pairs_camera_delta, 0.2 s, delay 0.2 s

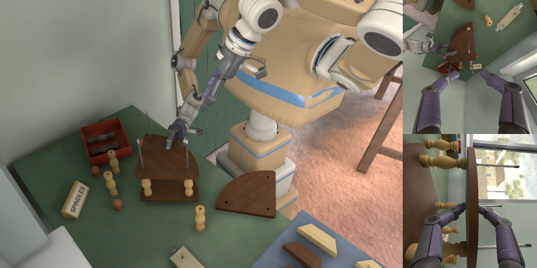R -106 53 953, -22 58 -78, 2 -80 -60, 18, tips 0 -17 146, 0 17 147. L 11 -85 695, -43 65 63, -11 65 -75, 41, tips 0 29 146, 0 -28 147. Base. Camera 802, 0 -75 -66

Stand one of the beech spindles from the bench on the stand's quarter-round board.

R: position x=+0 y=+0 z=+0 grip=+16 thumb thumb_x=+0 thumb_y=-8 thumb_z=+0 index index_x=+0 index_y=+8 index_z=+0 | L: position x=+0 y=+0 z=+0 grip=-1 thumb thumb_x=+0 thumb_y=+0 thumb_z=+0 index index_x=+0 index_y=+0 index_z=+0 | base forward=+0 left=+0 turn_left=+0.0
